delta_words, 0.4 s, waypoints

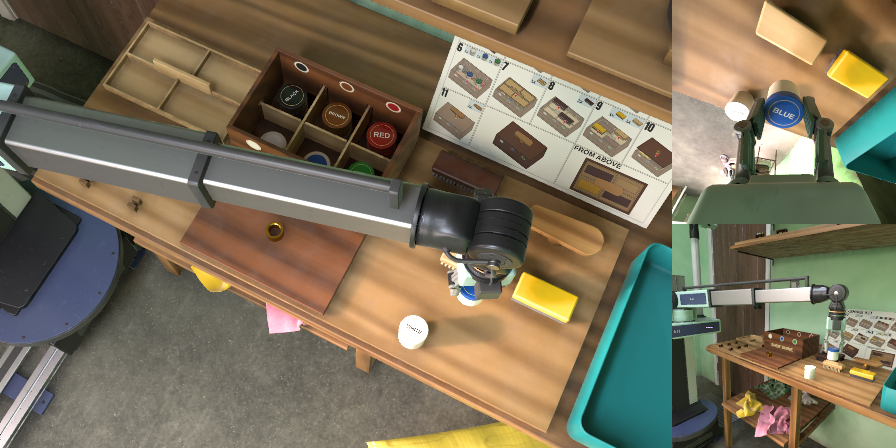R 182 1112 326, 1 100 0, 100 -1 3, 44. Base. Camera 1236, -2 93 36, 100 2 0

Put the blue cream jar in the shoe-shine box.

R left 108 up 43 away 111 cw 2 close 14
